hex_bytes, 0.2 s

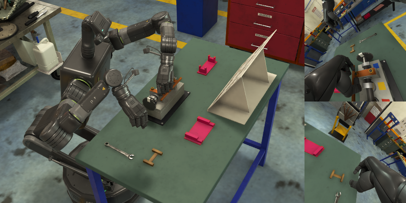R -127 1068 1064, 0 100 0, 73 0 -68, 10, tips 15 29 125, 15 65 126, 6 44 74, -10 40 66, -21 39 59. L -34 1140 1336, 0 100 0, 23 0 97, 12, tips 18 -28 106, 17 -66 107, 6 -43 74, -10 -40 65, -22 -39 58. Camera 2119, -5 67 74, 100 7 0

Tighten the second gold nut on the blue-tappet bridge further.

8007FF800800800800E4980080080080080080080080080080080080080080080086D8297757FE80572CE09800800800800800800800800800800800800800800800
